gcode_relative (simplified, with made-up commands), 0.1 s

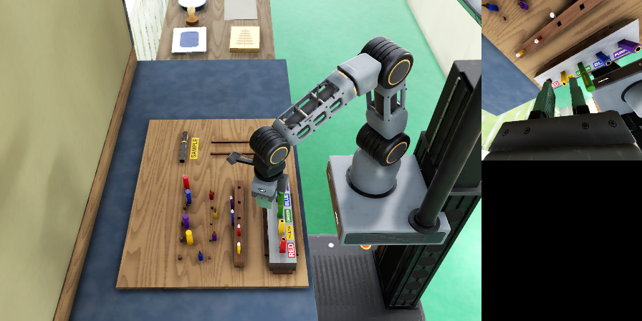R 405 218 182, 0 0 -100, -36 -93 0, 27. Base. Camera 466 934 1088, 0 -68 -73, -100 0 -1

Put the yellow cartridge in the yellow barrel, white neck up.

G91 G1 X15.2 Y13.5 Z-8.5 A0.0 B-0.4 C7.6 S27.2
